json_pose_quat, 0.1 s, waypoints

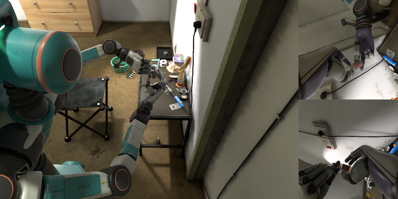R 492 421 623, -19 83 52, 96 26 -6, 30, tips 15 25 122, 24 70 123, 5 70 123, -8 30 73, -18 31 65. L 485 427 657, 90 22 -38, -26 96 -5, 0, tips 15 -33 122, 16 -62 122, 7 -32 70, -8 -29 64, -17 -31 56. Camera 486 -317 1223, -2 70 -72, 100 2 0
{"right": {"position": [0.492, 0.421, 0.623], "rotation": [0.702, -0.319, -0.370, -0.518], "gripper": 0.030, "thumb": [0.015, 0.025, 0.122], "index": [0.024, 0.070, 0.123], "middle": [0.005, 0.070, 0.123], "ring": [-0.008, 0.030, 0.073], "little": [-0.018, 0.031, 0.065]}, "left": {"position": [0.485, 0.427, 0.657], "rotation": [0.554, -0.123, 0.822, 0.051], "gripper": 0.000, "thumb": [0.015, -0.033, 0.122], "index": [0.016, -0.062, 0.122], "middle": [0.007, -0.032, 0.070], "ring": [-0.008, -0.029, 0.064], "little": [-0.017, -0.031, 0.056]}}

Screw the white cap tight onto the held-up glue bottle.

{"right": {"position": [0.492, 0.421, 0.625], "rotation": [0.680, -0.327, -0.410, -0.512], "index": [0.024, 0.069, 0.123], "middle": [0.006, 0.070, 0.123], "ring": [-0.009, 0.031, 0.076], "little": [-0.018, 0.032, 0.068]}, "left": {"position": [0.486, 0.428, 0.658], "rotation": [0.554, -0.119, 0.822, 0.056], "thumb": [0.017, -0.050, 0.116], "index": [0.019, -0.046, 0.117], "middle": [0.007, -0.032, 0.071], "ring": [-0.008, -0.029, 0.063], "little": [-0.016, -0.031, 0.058]}}
